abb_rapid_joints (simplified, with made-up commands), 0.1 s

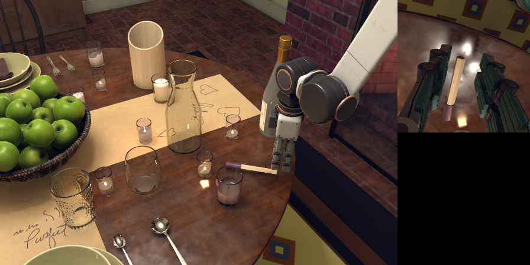R joints -17 53 162 0 90 -47, 563 160 70, 0 0 -100, -89 45 0, 39. Torso joints 187. Camera -107 544 778, 75 -18 -64, -23 -97 -1
MoveAbsJ [-16.6,53.3,161.9,0.0,89.9,-46.9], v10, fine, tool0;
g_MoveTo 39.5;
Set_torso [187.1];

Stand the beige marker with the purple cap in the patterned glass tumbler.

MoveAbsJ [-16.5,56.6,163.8,0.0,90.0,-47.4], v200, fine, tool0;
